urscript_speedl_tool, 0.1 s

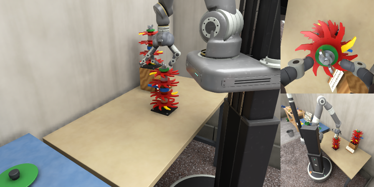R 112 319 1102, 0 100 0, -94 0 33, 53, tips 0 -40 164, 30 121 160, 0 37 165, -30 125 157. Base. Camera 601, -2 41 91, 100 6 0

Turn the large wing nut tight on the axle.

speedl(in_tool([-0.001, 0.004, 0.037, 0.00, 0.00, 0.00]), a=5)
rq_move(173)
set_thumb([0.000, 0.007, -0.012])
set_index([0.000, 0.000, 0.000])
set_middle([0.000, -0.015, -0.009])
set_ring([0.000, 0.000, 0.000])
set_base([0.000, 0.000, 0.00])
